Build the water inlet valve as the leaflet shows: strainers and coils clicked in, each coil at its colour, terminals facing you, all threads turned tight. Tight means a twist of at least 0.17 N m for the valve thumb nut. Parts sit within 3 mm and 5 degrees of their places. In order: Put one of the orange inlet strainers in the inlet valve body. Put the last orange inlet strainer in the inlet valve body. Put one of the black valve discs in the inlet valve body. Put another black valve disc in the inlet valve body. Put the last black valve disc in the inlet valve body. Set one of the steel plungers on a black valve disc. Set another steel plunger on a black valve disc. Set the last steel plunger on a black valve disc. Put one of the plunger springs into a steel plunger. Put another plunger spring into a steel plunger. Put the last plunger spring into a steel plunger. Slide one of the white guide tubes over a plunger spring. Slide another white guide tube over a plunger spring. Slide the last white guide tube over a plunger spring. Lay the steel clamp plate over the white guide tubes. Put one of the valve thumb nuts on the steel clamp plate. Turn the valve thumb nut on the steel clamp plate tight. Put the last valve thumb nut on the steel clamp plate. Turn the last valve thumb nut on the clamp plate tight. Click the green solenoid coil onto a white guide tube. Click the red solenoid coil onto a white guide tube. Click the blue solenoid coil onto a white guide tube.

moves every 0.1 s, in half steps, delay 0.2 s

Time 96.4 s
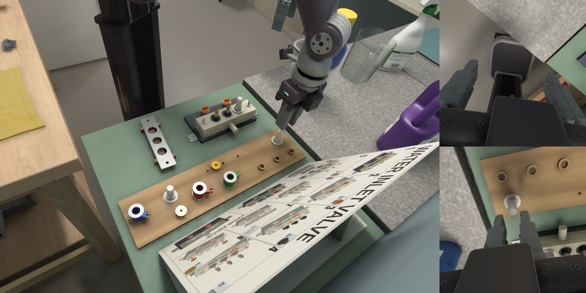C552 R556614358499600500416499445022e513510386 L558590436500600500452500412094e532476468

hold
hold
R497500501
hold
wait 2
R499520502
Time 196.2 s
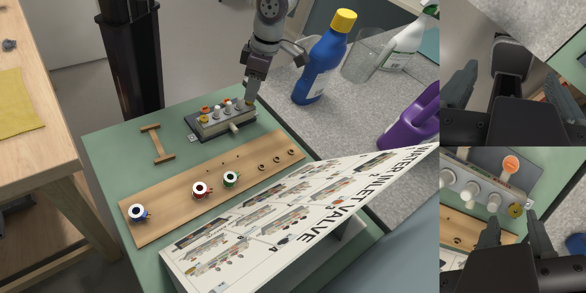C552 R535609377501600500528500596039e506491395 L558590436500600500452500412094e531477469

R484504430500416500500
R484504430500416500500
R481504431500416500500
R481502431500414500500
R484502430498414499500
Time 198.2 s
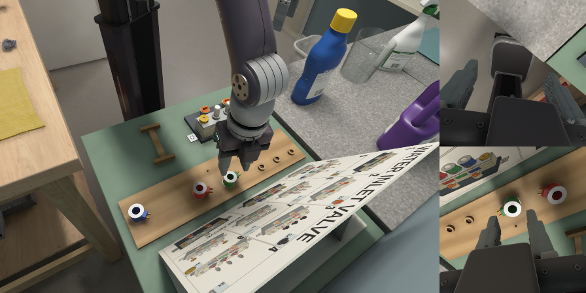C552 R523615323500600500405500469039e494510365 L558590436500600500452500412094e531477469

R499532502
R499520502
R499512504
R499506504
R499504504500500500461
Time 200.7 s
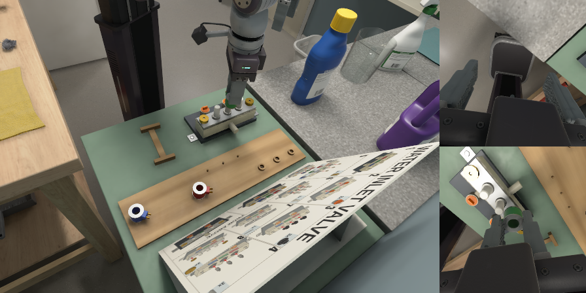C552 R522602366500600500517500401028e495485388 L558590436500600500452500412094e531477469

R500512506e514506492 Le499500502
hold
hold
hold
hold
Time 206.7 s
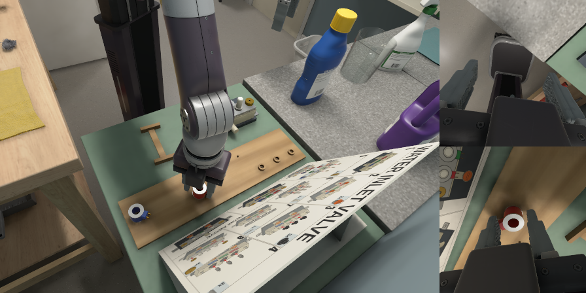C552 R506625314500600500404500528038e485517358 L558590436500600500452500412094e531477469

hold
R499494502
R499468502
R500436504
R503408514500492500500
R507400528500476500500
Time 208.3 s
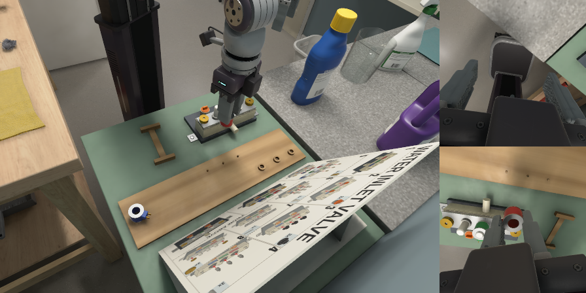C552 R520602351500600499448499414028e492488380 L558590436500600500452500412094e531477469

R532496591503410499500
R529500583502420501500
R518510554502446501500
R507516526501474498500
R503512510501490498500
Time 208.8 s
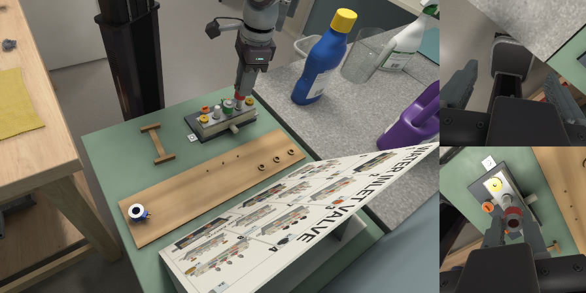C552 R528602374499600500524500403028e499484393 L558590436500600500452500412094e531477469

hold
hold
hold
R497502501
R498508499
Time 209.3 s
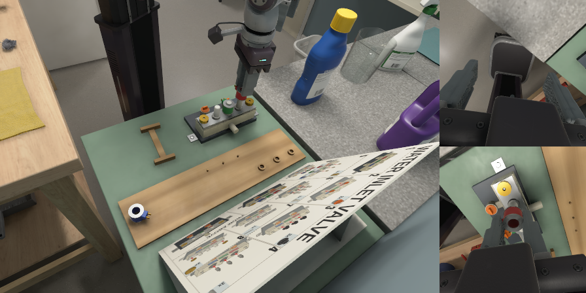C552 R529605375500600500531500405028e501486394 L558590436500600500452500412094e531477469

R498520499
R499528502
R499530502
R499528502
R497522501
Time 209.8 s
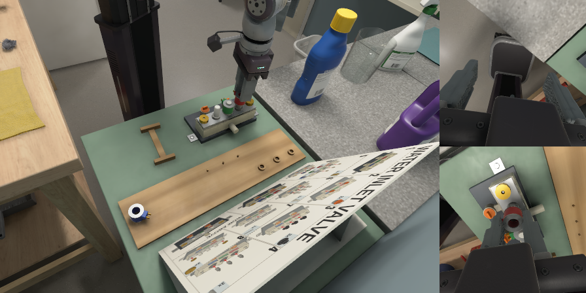C552 R529610375500600500531500405028e503489392 L558590436500600500452500412094e531477469

R497518501
hold
hold
R497504501
R497494501
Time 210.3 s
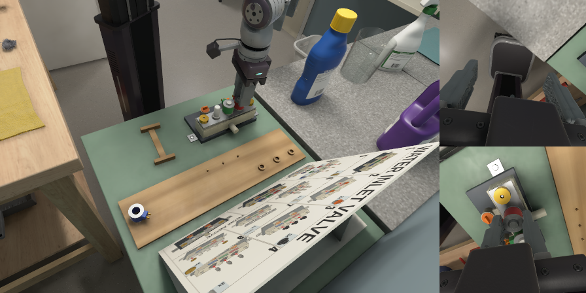C552 R529613375500600500531500405028e504493391 L558590436501600499452500412094e531477469

hold
R497492501
hold
hold
R499492502500500500510
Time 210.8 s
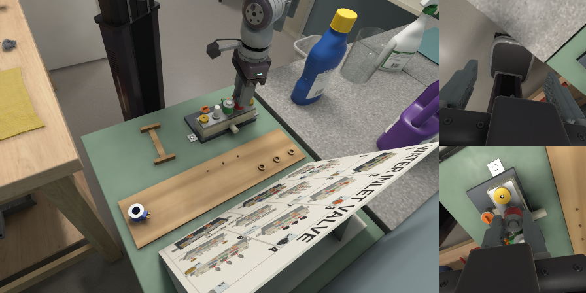C552 R529613375500600500531500405028e504492392 L559590436500600500452500412094e531477469

R499492502500500500508
hold
R497498503
R496496499500502500503
R490474488500504500500
R478454473500514500500
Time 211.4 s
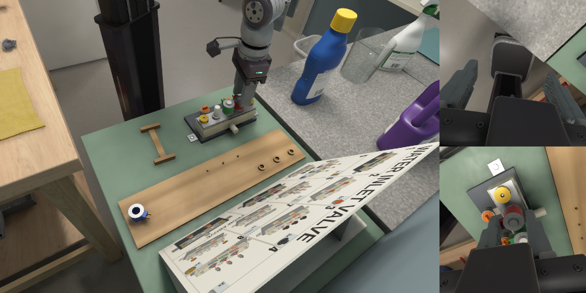C552 R529612375500600500531500405036e504492392 L558590436500600500452500412094e531477469

R458464448500540500500
R441488424500568500500
R435502411499582502500
R436504410499586502500
R436504410499586502500
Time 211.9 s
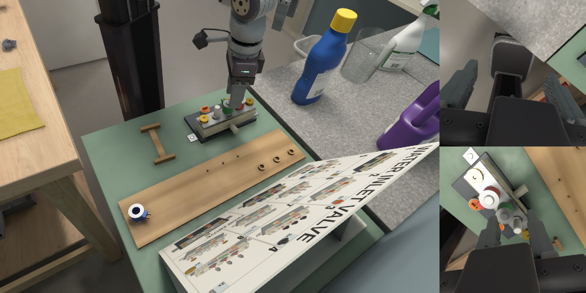C552 R521606364501600500503500400039e496487386 L558590436500600499452500412094e531477469

R433504411499586502500
R433502411497584501500
R433502411497584501500
R433504411499586502500
R435504411499586502500
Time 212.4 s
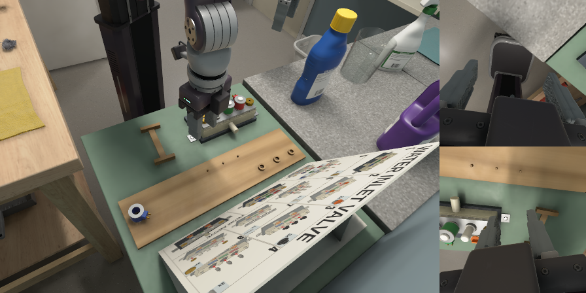C552 R503607339501600501430501428039e484491372 L558590436500600499452500412094e531477469

R436504410497586501500
R433504411497586501500
R433504411497586501500
R438506415497580501500
R453522437499562502500
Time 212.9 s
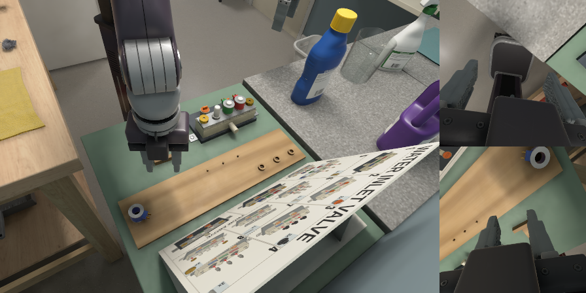C552 R485609315501600501400501501039e471500360 L558590436500600499452500412094e531477469

R470536461499540502500
R485526482497518501500
hold
hold
hold
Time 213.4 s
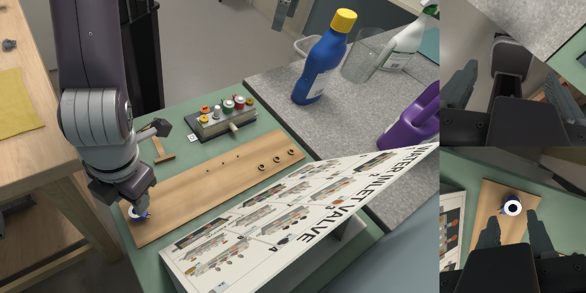C552 R475615299501600501412500547039e465513352 L558590435500600500452500412094e531477469

R499520502497502501500
R499540502
R499542502500502500500
R499532502
R499520504
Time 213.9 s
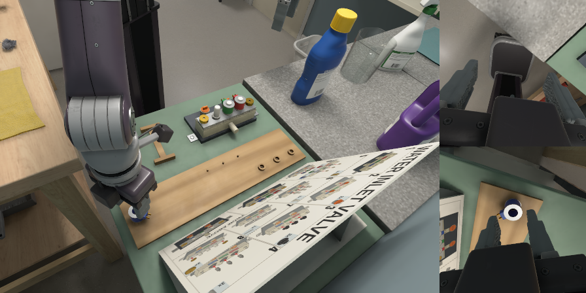C552 R475619300500600500412500548039e465516352 L558590436500600500452500412094e531477469

R499512504
R499506502
R499504502500500500461
hold
hold
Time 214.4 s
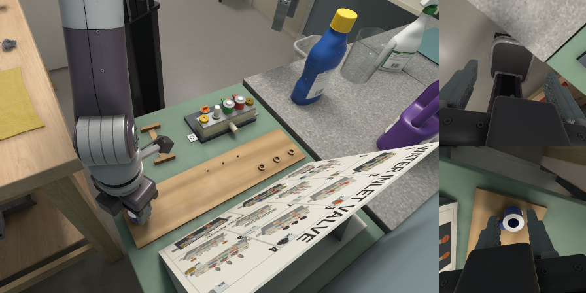C552 R475625299500600500413500549039e465521351 L558590436500600500452500412094e531477469

hold
R501492503
R501468503
R500438504
R502412511500492500500
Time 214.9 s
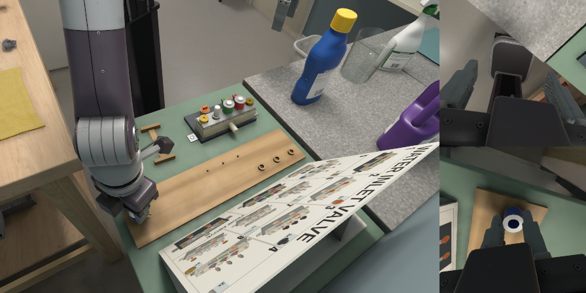C552 R475624299500600500413500549028e465521351 L558590435500600500452500412094e531477469

R509402522500480500500
R525422548502454501500
R541452573502428501500
R547476584502414501500
R551490587503410499500
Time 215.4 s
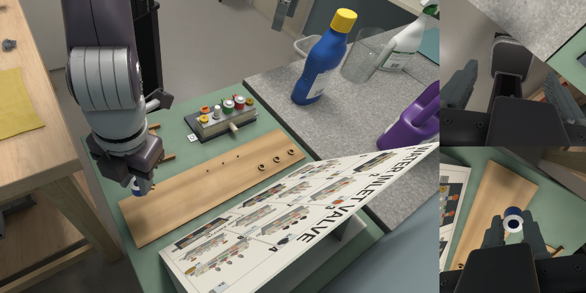C552 R479605306500600499403500526028e467502356 L558590436500600500452500412094e531477469

R550496589503410499500
R550496589502410501500
R549494591502410501500
R549494591503410499500
R550496589503410499500
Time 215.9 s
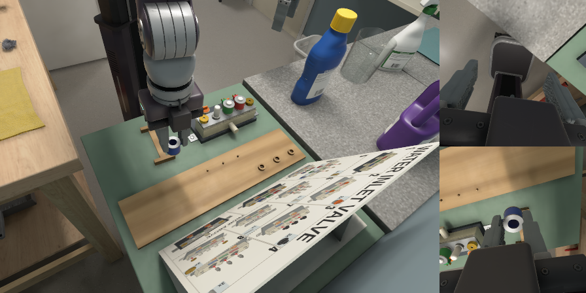C552 R492603329500600499416499446028e475490368 L558590436500600500452500412094e531477469

R550496589503410499500
R550496589500410500500
R549496587500410500500
R547498584503414499500
R542500576503422499500
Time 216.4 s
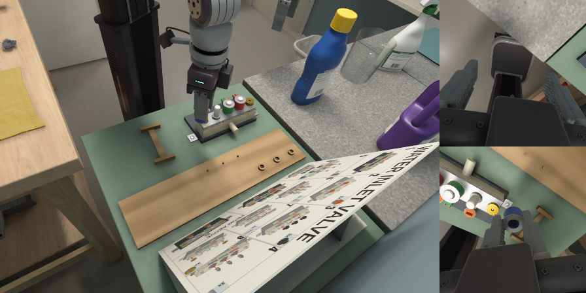C552 R506602352500600499484499401028e485484380 L558590436500600500452500412094e531477469

R526508550503448499500
R512516526501476498500
R503512510
R499504504500498500500
R499498502
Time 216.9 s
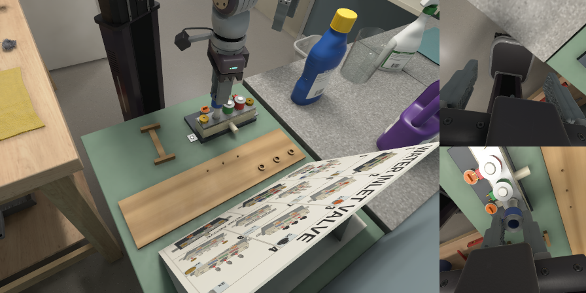C552 R514604365500600500531500405028e491484387 L558590436500600500452500412094e531477469

hold
hold
R501500503
R502502501
R502506501
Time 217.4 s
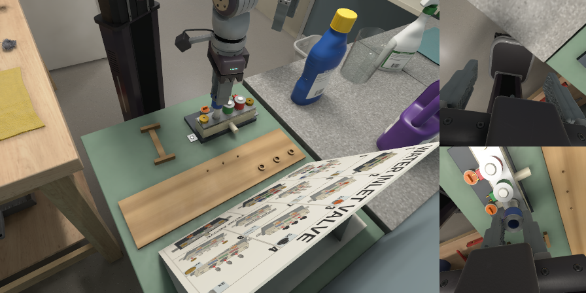C552 R514605365500600500531500405028e492484387 L558590436500600500452500412094e531477469

R499512502
R499522502
R499530502
R499528502
R497522501
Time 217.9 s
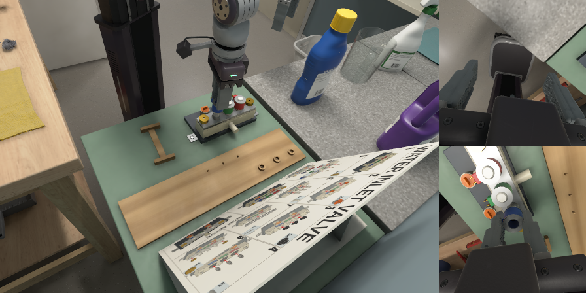C552 R514609365500600500531500405028e493487386 L558590436500600500452500412094e531477469

R497518501
R497516501
hold
hold
R499504502
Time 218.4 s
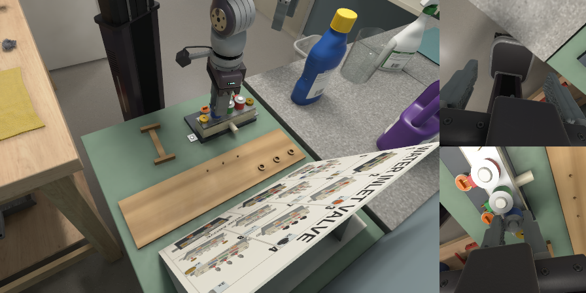C552 R514613365500600500531500405029e495491383 L558590436501600499452500412094e531477469

R499496502
R499494502
hold
hold
hold
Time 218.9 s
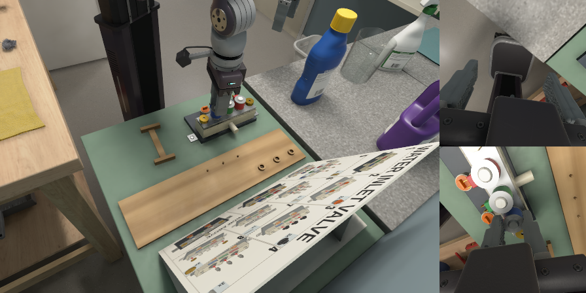C552 R514613365500600500531500405028e495491384 L559590435500600500452500412094e531477469

R499494502500500500510
R499494502500500500508
hold
hold
R499494502
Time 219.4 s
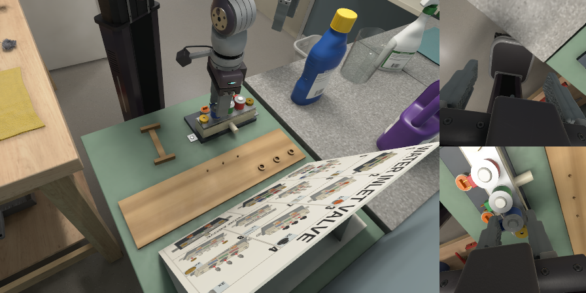C552 R514613365500600500531500405036e495491384 L558590436500600500452500412094e531477469

R499478502
R497458503500500500524
R491438514
R485426524
R474432541
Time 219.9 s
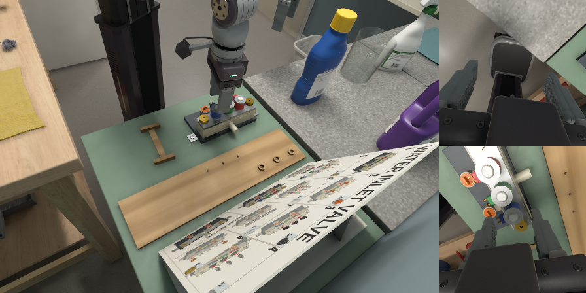C552 R514607365500600500531500405060e493487385 L558590436500600500452500412094e531477469

R466444551
R467458549
R474470540
R485484522
hold
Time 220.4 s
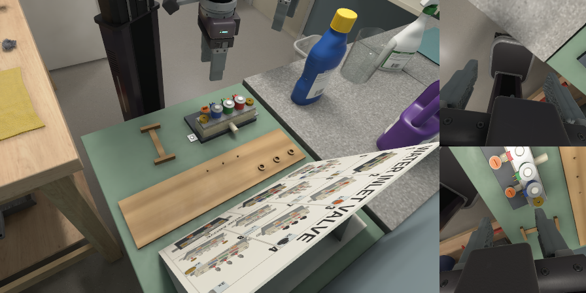C552 R507591376500600500531499405060e484473397 L558590436500600500452500412094e531477469

hold
hold
R499498504
hold
hold
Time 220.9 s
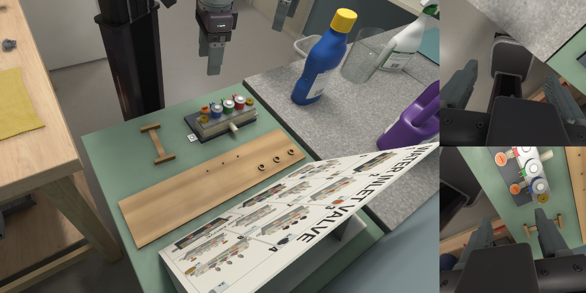C552 R506590377500600500531500405060e482471399 L558590436500600500452500412094e531477469

hold
hold
hold
hold
hold
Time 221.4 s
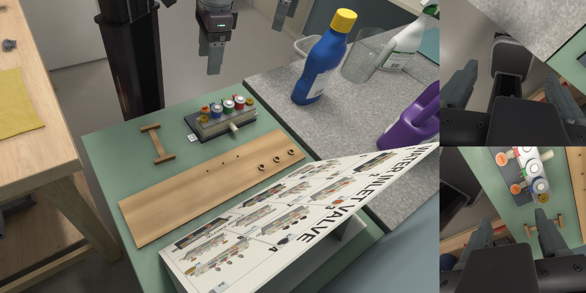C552 R506590378500600500531500405060e482471399 L558590436500600500452500412094e531477469

hold
hold
hold
hold
hold
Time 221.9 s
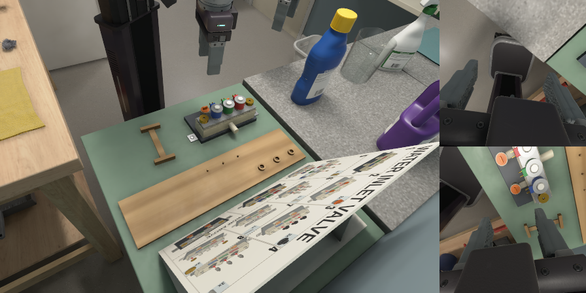C552 R506590378500600500531500405060e482471399 L558590436500600500452500412094e531477469

done
